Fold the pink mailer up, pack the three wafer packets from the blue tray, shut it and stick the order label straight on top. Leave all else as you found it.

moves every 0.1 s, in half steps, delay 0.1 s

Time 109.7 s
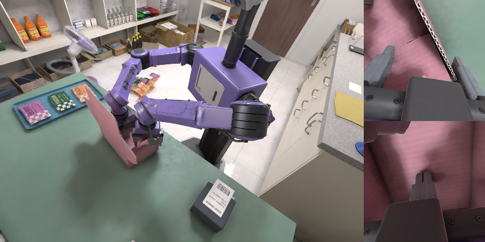C548 R457674372509599490429499429000e461621461 L485666357502600501599498514094e549574321

hold
hold
hold
hold
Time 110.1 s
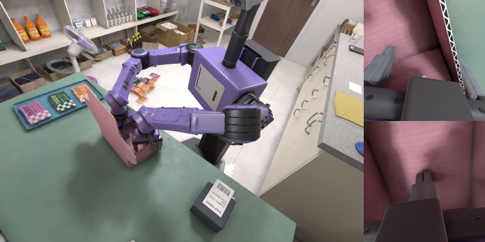C548 R457674372509599490429499429000e461621461 L485672357503600503597496523094e547575321

hold
L514506502500500498460
L528506504500500498460
L538508506502498498460
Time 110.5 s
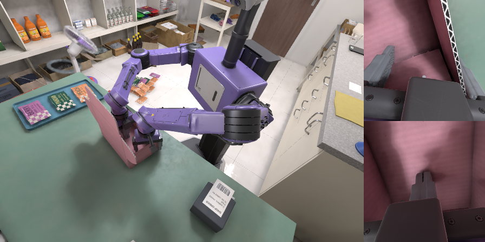C548 R457674372509599490429499429000e461621461 L486673357503600503597496523081e548575321

L536510506500496498460
L526512504503496496460
L516514503501498494464
hold
